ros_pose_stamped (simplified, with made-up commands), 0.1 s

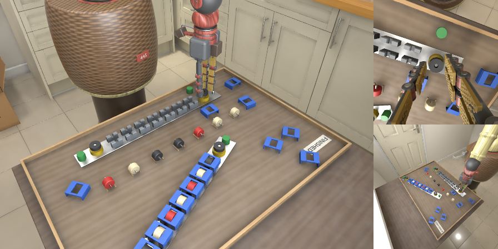R 491 -19 57, -1 0 -100, -13 99 0, 36. Base. Camera 940 -641 599, -48 57 -67, 78 63 -2
pose: {position: {x: 0.4908, y: -0.0185, z: 0.0568}, orientation: {x: 0.067, y: -0.998, z: 0.001, w: 0.003}}
gripper: {position: 0.0360}
base: {forward: 0.0000, left: 0.0000, turn_left: 0.000}

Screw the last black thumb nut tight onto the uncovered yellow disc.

pose: {position: {x: 0.4905, y: -0.0182, z: 0.0571}, orientation: {x: 0.323, y: -0.946, z: -0.001, w: 0.001}}
base: {forward: 0.0001, left: 0.0000, turn_left: 0.000}
